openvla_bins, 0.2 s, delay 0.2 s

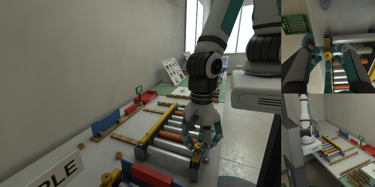R 188 163 452, 8 95 31, -1 -31 95, 38, tips 0 -27 147, 26 -9 147, 17 21 146, -16 22 147, -26 -9 147. Base. Camera 421, -8 -95 -31

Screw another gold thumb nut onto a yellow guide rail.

93 129 138 123 67 108 60 128 128 128 128 128 128 128 128 128 128 128 128 128 128 128 128 128 128
